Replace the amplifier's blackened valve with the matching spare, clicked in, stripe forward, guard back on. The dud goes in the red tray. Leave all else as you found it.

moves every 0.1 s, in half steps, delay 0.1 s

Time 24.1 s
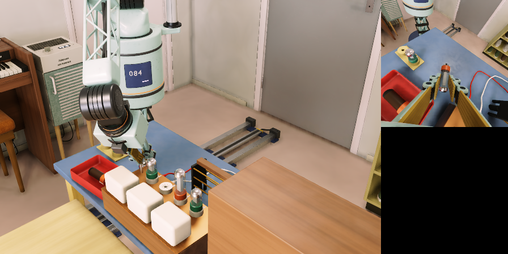C531 R461683512523584548596487476026e439541564

R507432478466496436500
R508440476461496440500
R511440471457498446500
R511442466451500452500
R512446464447500460500
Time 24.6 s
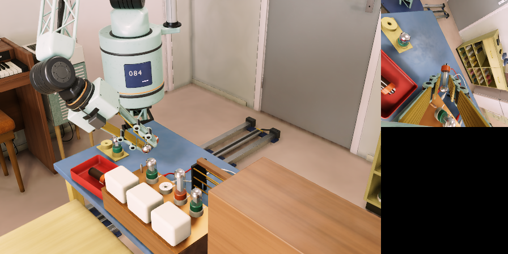C531 R464665506564574521576435496026e419523573

R514446463445502467500
R515450460444504476500
R514452457443506485500
R513456455443506491500
R517458453442506498500
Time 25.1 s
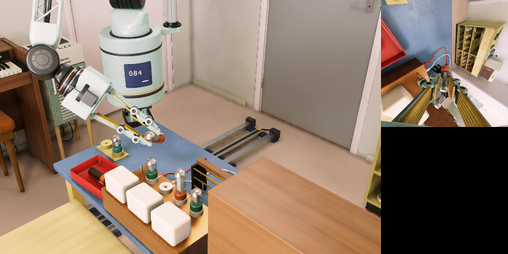C531 R468651495580559486560427533026e411512581

R518464449443506506500
R519468446445506512500
R518478444447506517500
R520490444449506523500
R522502443452506526500
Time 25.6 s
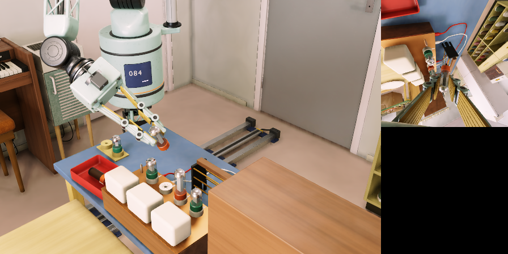C531 R473643481574551455566458562026e416504586

R519522448458506530500
R515544458463506533500
R509552473474506529500
R503552486486506520500
R501536496495504510500
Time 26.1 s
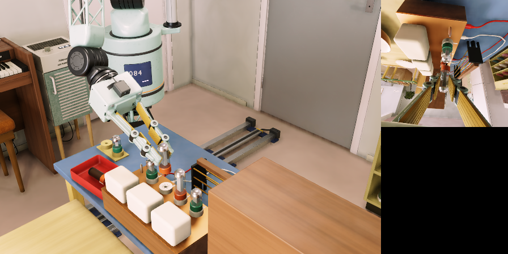C531 R477652470560550438574497568026e427507583

R501520497
R500506500501500502500
hold
hold
R498510501
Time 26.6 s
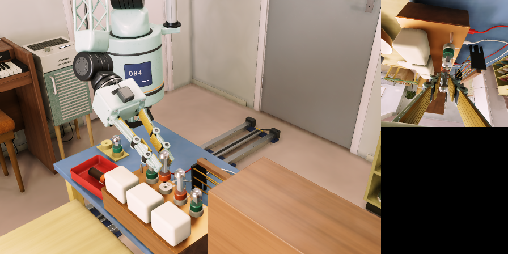C531 R477656470557551436574500567026e429509581

R498520501
R500522500
R500520500
R500518500
R500518500
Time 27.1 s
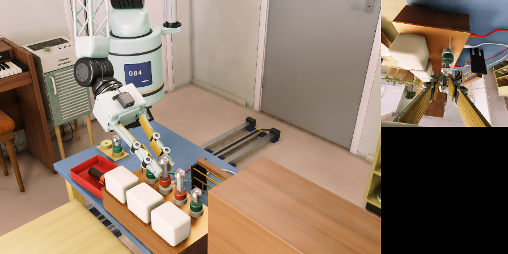C531 R477661470558551436574500567026e429512579

R500516500
R498514501
R500520500
R498522501
hold
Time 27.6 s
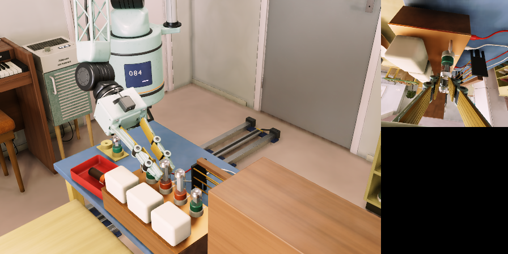C531 R478663470558550435574500567026e429515577

R499522503
hold
hold
R498514501
R498508501
R498502501
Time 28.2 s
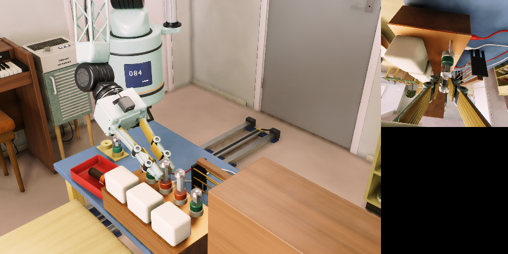C531 R478663470558550435574500567026e429515577

R500496500
hold
hold
R498498501500500500518
R498500501
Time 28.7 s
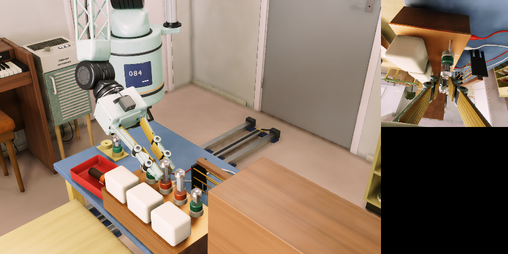C531 R478663469557552436574500567026e429514578

hold
R498498501
R500486500
R500470500
R503446501501500502500
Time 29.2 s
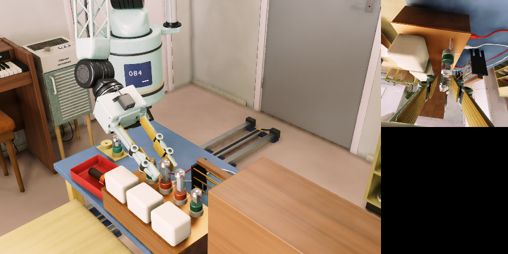C531 R477660469557551436575500567044e429513578

R508426499503500503500
R525412497508500505500
R540414494510500509500
R565436491510498511500
R583466487510500511500
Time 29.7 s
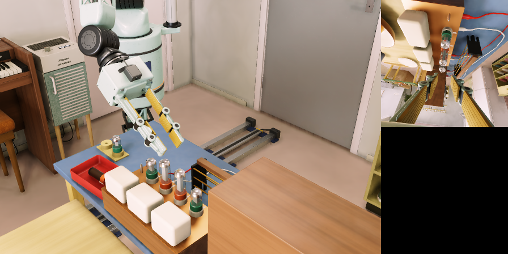C531 R484640469555557439574500567044e434498590

R598498483510500509500
R603522486510500509500
R603544484510500509500
R598554483510500509500
R584558486510500509500
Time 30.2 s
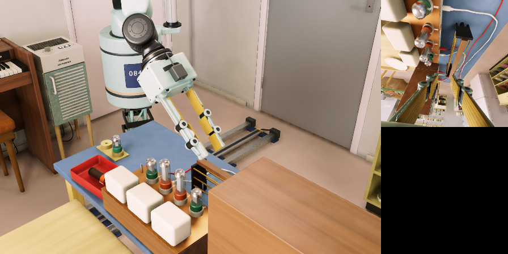C531 R511644464549569446574500567044e452499591

R571558489507502508500
R549550493
R531536497501500502500
R512522498
R506510500
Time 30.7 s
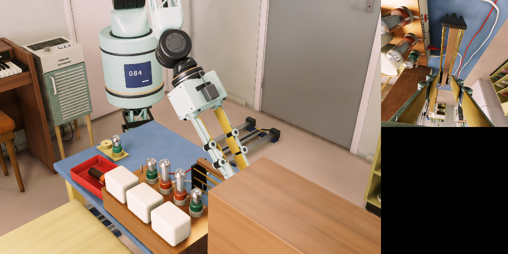C531 R525657462545574450574500567044e465510585

R500504500
hold
hold
hold
R500518500
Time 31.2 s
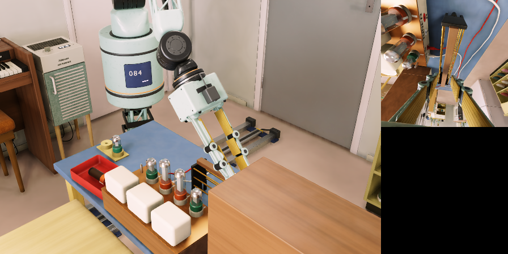C531 R525657462545574450574500567044e465511585

R500534500
R502538499
R500526500
R500514500
hold
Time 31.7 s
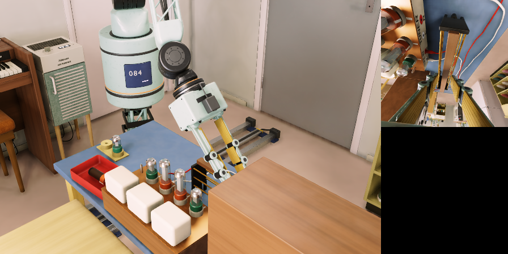C531 R525665462545574450574500567044e466515582

hold
R500500500500500500460
R500502500500500500460
R500500500500500500460
R500498500500500500470
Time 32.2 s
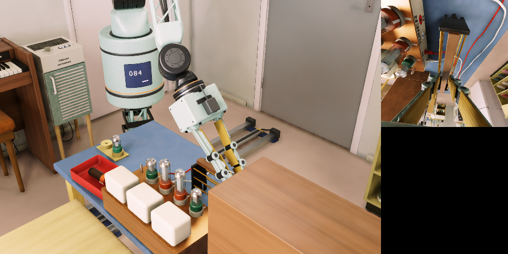C531 R525665462545574450574500567023e466516581

hold
hold
hold
hold
hold
R501484502
